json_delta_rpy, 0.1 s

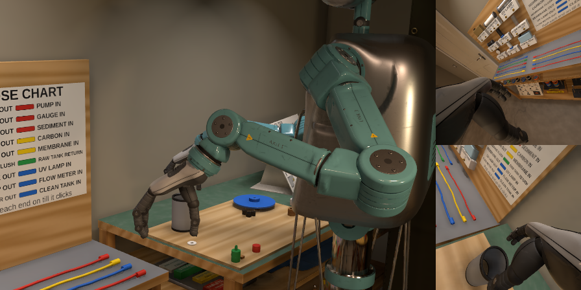R 573 -151 156, 0 0 -100, 99 14 0, 87, tips 15 -4 124, 23 98 125, 7 98 125. L 247 500 279, 0 1 -100, -87 -50 0, 77, tips 15 -1 124, 24 -93 126, 7 -93 126. Base. Camera -258 1374 658, 42 -89 -21, -90 -43 3

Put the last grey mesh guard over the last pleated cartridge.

{}
